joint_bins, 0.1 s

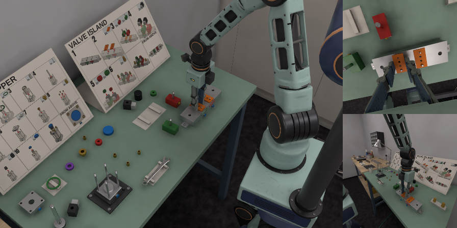R joints 49 27 27 125 -21 33 1, 380 -166 54, -1 1 -100, -14 -99 -1, 29. Torso joints 430. Base. Camera 8 765 1115, 31 -59 -75, -89 -46 0

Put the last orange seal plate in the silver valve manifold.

128 129 128 128 128 128 128 40 128 128 128 128
